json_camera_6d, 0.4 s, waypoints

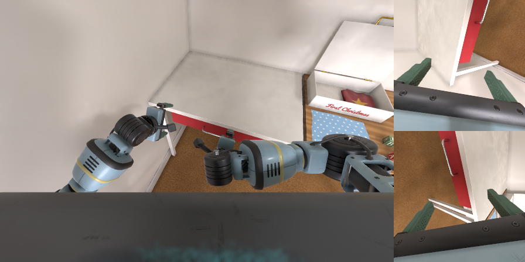R 112 57 587, 27 -18 94, 25 -93 -25, 110. L -123 -47 623, 28 -21 94, -24 93 28, 110. Base. Head 0 55. Camera 737, 0 -57 -82
{"right": {"position": [0.112, 0.057, 0.587], "rotation": [-0.928, -0.309, 0.209, 0.253, -0.933, -0.254], "gripper": 0.110}, "left": {"position": [-0.123, -0.047, 0.623], "rotation": [0.929, 0.305, -0.208, -0.240, 0.928, 0.284], "gripper": 0.110}, "base": [0.000, 0.000, 0.000], "head": [0.000, 0.959]}

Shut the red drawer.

{"right": {"position": [0.114, 0.058, 0.580], "rotation": [-0.926, -0.311, 0.216, 0.254, -0.933, -0.255], "gripper": 0.110}, "left": {"position": [-0.123, -0.046, 0.623], "rotation": [0.930, 0.305, -0.207, -0.241, 0.928, 0.282], "gripper": 0.110}, "base": [0.000, 0.000, 0.000], "head": [0.000, 0.957]}
